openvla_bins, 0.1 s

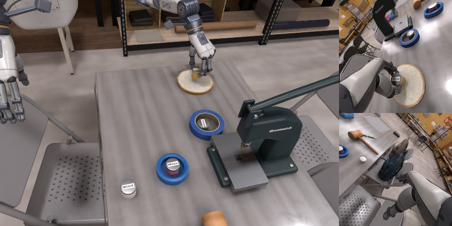R -333 -34 562, -7 68 73, 24 72 -65, 96, tips 15 -12 123, 21 106 124, 4 106 125, -13 107 122, -28 104 102. L 105 -160 938, -7 68 73, -63 -59 50, 30, tips 14 -23 124, 23 -70 125, 6 -68 125, -10 -42 56, -22 -42 51. Camera 628, 7 -68 -73

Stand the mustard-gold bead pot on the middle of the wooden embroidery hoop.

128 128 128 128 128 128 255 128 128 128 128 128 128 128 128 128 128 128 128 128 128 128 128 131 131 128 128 128 41 128 128 128 128 128 128 128 128 128 128 128 128 128 128 128
